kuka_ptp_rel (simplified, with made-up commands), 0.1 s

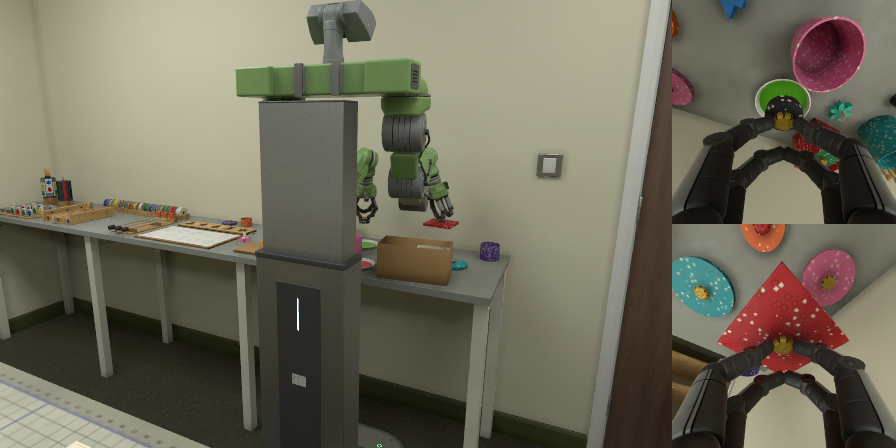R joints -9 27 27 63 113 131 94, 659 -189 158, 24 -29 -93, 76 65 0, 20, tips 19 -18 145, 18 18 146, -18 6 142, -18 -6 142. L joints -17 2 38 87 108 142 70, 558 123 159, 33 17 -93, -45 89 0, 18, tips 18 17 146, 18 -18 146, -18 -5 142, -18 5 141. Torso joints 744. Base. Camera -1163 -613 544, 87 44 -22, 45 -89 0

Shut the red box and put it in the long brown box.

R: PTP_REL {A1 -0.03, A2 -0.05, A3 0.04, A4 0.03, A5 -0.04, A6 0.05, A7 -0.01}
R: GRIP(5.5)
L: GRIP(3.7)
